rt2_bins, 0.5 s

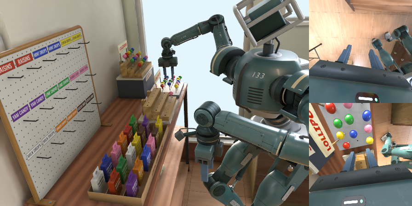R 203 -599 140, -1 1 -100, -82 57 2, 33. L 436 217 124, 0 0 -100, -72 -69 0, 53. Base. Camera 775 756 686, -29 -85 -44, -93 36 -9

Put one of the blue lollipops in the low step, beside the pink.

0 116 95 103 127 126 128 178 128 128 128 128 128 128 133 128 128 128
